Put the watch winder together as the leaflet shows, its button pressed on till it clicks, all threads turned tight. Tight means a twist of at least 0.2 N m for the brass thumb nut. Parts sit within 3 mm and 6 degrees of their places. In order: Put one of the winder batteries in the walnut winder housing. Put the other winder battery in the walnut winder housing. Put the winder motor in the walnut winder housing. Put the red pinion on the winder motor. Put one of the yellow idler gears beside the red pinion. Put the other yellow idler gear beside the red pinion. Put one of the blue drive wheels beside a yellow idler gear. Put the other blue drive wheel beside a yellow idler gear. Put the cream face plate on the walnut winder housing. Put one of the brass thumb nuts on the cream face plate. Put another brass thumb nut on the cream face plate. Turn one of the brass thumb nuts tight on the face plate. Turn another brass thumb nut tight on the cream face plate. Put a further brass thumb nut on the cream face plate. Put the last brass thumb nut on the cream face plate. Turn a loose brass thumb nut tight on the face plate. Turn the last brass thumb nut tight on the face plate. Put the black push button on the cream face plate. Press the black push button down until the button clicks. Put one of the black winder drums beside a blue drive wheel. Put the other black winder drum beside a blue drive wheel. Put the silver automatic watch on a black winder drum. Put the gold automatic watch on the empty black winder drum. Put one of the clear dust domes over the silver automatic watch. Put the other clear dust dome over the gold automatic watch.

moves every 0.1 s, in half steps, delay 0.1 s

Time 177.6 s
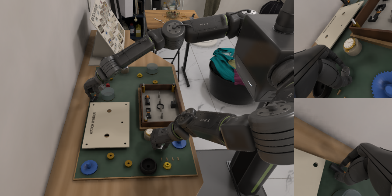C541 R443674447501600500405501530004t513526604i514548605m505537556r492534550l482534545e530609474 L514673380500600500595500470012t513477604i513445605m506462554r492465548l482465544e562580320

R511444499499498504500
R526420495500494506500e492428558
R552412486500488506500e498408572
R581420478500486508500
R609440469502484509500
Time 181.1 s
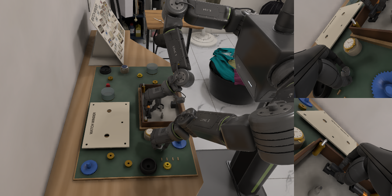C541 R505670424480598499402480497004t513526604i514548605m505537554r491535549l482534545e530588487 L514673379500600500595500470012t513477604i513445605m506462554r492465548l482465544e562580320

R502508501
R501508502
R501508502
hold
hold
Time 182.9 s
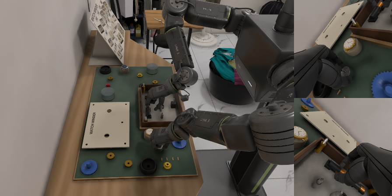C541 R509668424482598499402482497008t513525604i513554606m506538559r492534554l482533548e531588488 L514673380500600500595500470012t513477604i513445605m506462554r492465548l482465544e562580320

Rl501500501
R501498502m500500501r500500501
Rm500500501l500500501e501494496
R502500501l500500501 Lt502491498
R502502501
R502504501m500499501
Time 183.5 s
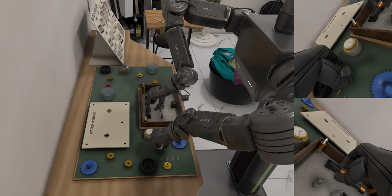C541 R509668424482598499402482497008t513525604i513554605m506538561r492534555l482533550e531587488 L514673379500600500595500470011t514477604i513445605m506462554r492465548l482465544e562580320

R501506502
R501508502
R501510502
R502512501 Lt500492498
R502516501
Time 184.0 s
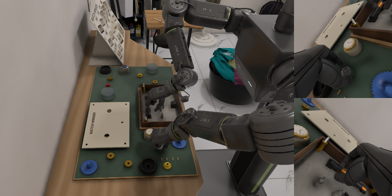C541 R509670424482598499402482497008t513525604i513555606m506537562r492534555l482533550e530588487 L515673380500600500595500470011t514477604i513445605m506462554r492465548l482465544e562580320

R501518502
R501518502
R503520503i500496499
R503518503
Ri501494499
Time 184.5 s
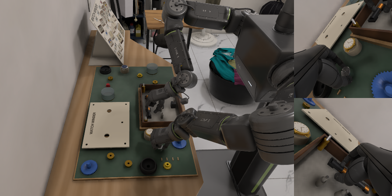C541 R509672424481598499402481497009t513525604i512557605m506537562r492534555l482533550e530590487 L515673379500600500595500470011t513477604i513445605m506462554r492465548l482465544e562580320

hold
Ri501493499
Ri501492499
R501500502501500498500i501491499
Ri501491499
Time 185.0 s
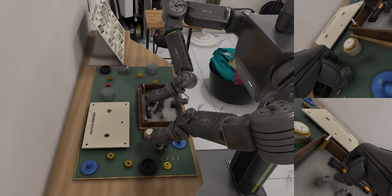C541 R509672424480598499402480497009t513525604i512557605m506537562r492534555l482533550e530590487 L515673379500600500595500470011t513477604i513445605m506462554r492465548l482465544e562581320

Ri501491499
Ri501491498
hold
R506504502
R508492502t500494500i501498499 L501488502
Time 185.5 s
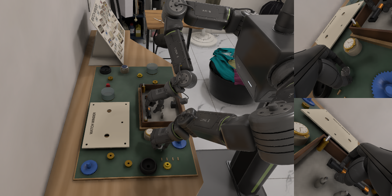C541 R508671424481598499402481497008t513525604i513554606m506537562r492534555l482533550e530590487 L514673379500600500595500470011t513477604i513445605m506462554r492465548l482465544e562580320

R507472504501498496500i501500499 L502470501
R491450516502494494500i501501499 L501442502
R463432535502490494500i500504500e518442561 L503412503500502500500
R435434558500486492500i499505501e527440587 L503390511500506500500
R413450579500482492500i499504501e532458599 L503376526500506500500e541410518
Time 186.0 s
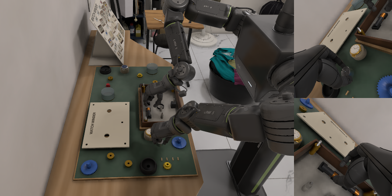C541 R504662429484599499402484492015t513519604i513557605m506537562r492534555l482533550e533582495 L514660380500600501595500468011t513477604i513445605m506462554r492465548l482465544e567570321

R401470592501482490500e532494607 L505382549500508500500e528436518
R393486598501480490500e530514598 L506396579500508500500t499492498e504464522
R390496599503480490500i500501500e527530587 L510424603498508499500e471484535
R390500599502480492500e523528565 L511452620498508499500e445494555
R392502600502482492500e517534549 L512474631500508500500e427502573
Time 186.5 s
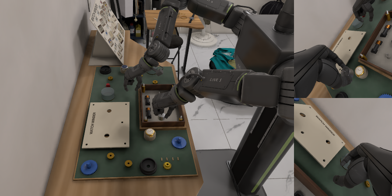C541 R484659446492600499402492480016t513519604i513559606m506537562r492534555l482533550e538582512 L515641393500600500593500464011t512477604i513444605m506462554r492465548l482465544e569561325

R392504600502482492500e508532529 L513490637502508501500e413530571
R396512595502482492500e499546516 L514502633502508501500e400596550
R401528590502480492500e492556500 L510508595502506499500e422604525
R424534568502484494500 Le456578508
R455524539
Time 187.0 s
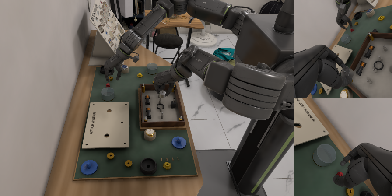C541 R461663468500600499406500466017t513519604i513560606m506537562r492534555l482533550e539592518 L517640419501600499591499459011t512477604i513444605m506462554r492465548l482465544e551573337

L504500501
hold
hold
R502500501
hold
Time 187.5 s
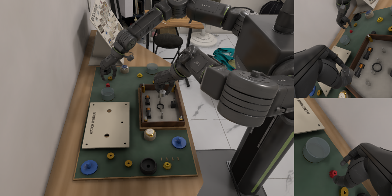C541 R459664470500600500407500464017t513519604i513560606m506537562r492534555l482533550e539594518 L517640419500600500591500459011t512477604i513444605m506462554r492465548l482465544e550575337

Lt502492498
hold
hold
R503498497
R504498495
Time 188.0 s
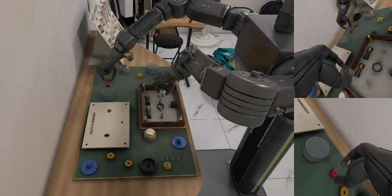C541 R459664470500600500407500464017t513519604i513560606m506537562r492534555l482533550e539594518 L517640419500600500591500459011t513477604i513444605m506462554r492465548l482465544e550575337

hold
R505498497
L504498499
hold
hold
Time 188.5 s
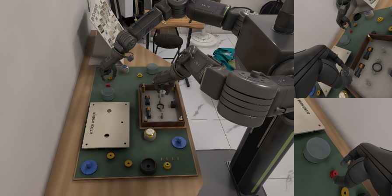C541 R459664469500600500407500464017t513519604i513560606m506537562r492534555l482533550e539594518 L518640419500600500591500459011t513477604i513444605m506462554r492465548l482465544e550575337

R495504503500498500500 L503486505
R490508507500496500500 L503484505e499498504
L503486505e498502499
R496504505
hold
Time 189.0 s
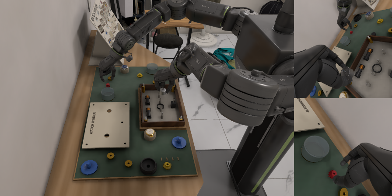C541 R457666470500600500407500463017t513519604i513560606m506537562r492534555l482533550e538595517 L518638420501600500591500459011t513477604i513444605m506462554r492465548l482465544e550574337

hold
R502498499
hold
R502490499
R502474499
R502448499
R502424499
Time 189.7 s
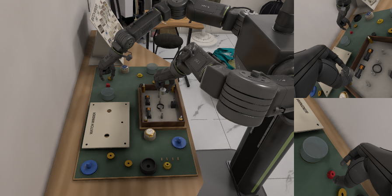C541 R457662470500600500407500462017t513519604i513560606m506537562r492534555l482533550e539594518 L518638420501600500591500459011t513477604i513444605m506462554r492465548l482465544e550574337

R502406499
R504398499e509456505
R504404499e506456500
R504420501
R502444499
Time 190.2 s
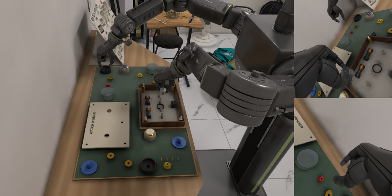C541 R457643470500600500407500463017t513519604i513560606m506537562r492534555l482533550e541585519 L518638420500600500591500459011t513477604i513444605m506462554r492465548l482465544e550575337

hold
hold
R502496501
hold
hold
hold
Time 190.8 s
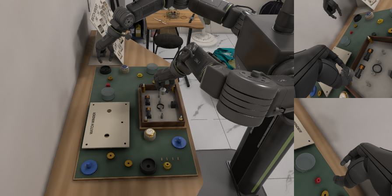C541 R457640471500600500407500462017t513519604i513560606m506537562r492534555l482533550e541584520 L518638420500600500591500459011t513477604i513444605m506462554r492465548l482465544e550575337

hold
R510500503
R529502515501500496500
R556502529500500494500e530506548 Lt500492498
R585502543500498492500e550508573
R614498552500498494500e571516593
R634494555e589520603
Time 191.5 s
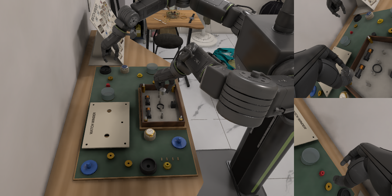C541 R466640475503600500407503462017t513519604i513560606m506537562r492534555l482533550e549585531 L518638420501600500591500459011t513477604i513444605m506462554r492465548l482465544e550575337

R646488550e600524600
R644484544499498502500
R630484531501498504500
R606486522501500504500
R573488513501500504500
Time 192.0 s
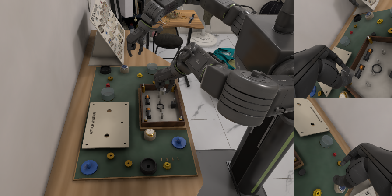C541 R494638485501600500408501461017t513519604i513560606m506537562r492534555l482533550e570590549 L518638420500600500591500459011t513477604i513444605m506462554r492465548l482465544e550575337

R540494505
hold
hold
hold
hold
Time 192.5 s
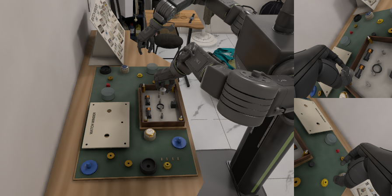C541 R501637486500600500408500462017t513519604i513560606m506537562r492534555l482533550e574591551 L518638420501600500591500459011t513477604i513444605m506462554r492465548l482465544e550575337

R488502492 L503484503
R468508487 L504472507502502501500e500498500
R442518477 L502472507
R427526471
R441520475500500500500
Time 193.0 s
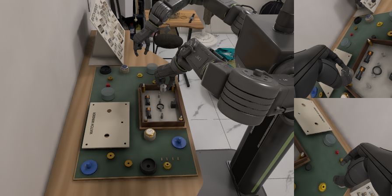C541 R493640483500600500408500461017t513519604i513560606m506537562r492534555l482533550e567590547 L518635421500600501591500458011t513477604i513444605m506462554r492465548l482465544e550574337

hold
hold
R501498498
hold
hold
